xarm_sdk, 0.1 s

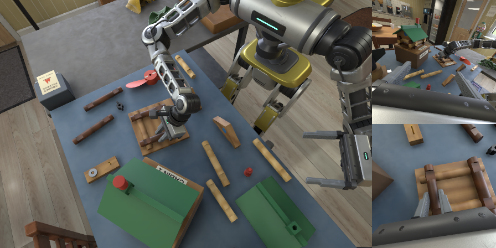R 517 -85 33, 45 -29 -84, -35 -93 14, 23. L 335 320 242, 57 -79 -23, -82 -58 -1, 110. Base. Camera 673 261 771, -31 -37 -88, -72 69 -4
right.set_servo_cartesian([517.2, -85.2, 32.7, 170.9, -31.5, -15.8])
right.set_gripper_position(179)
left.set_servo_cartesian([335.4, 320.5, 241.8, -176.4, -76.7, -58.1])
left.set_gripper_position(850)
base.move(0.0, 0.0, 0.0)

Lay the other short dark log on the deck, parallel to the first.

right.set_servo_cartesian([517.3, -85.5, 31.8, 170.9, -31.6, -15.7])
right.set_gripper_position(326)
left.set_servo_cartesian([335.4, 320.5, 242.2, -176.4, -76.7, -58.2])
base.move(-0.2, 0.0, 0.0)
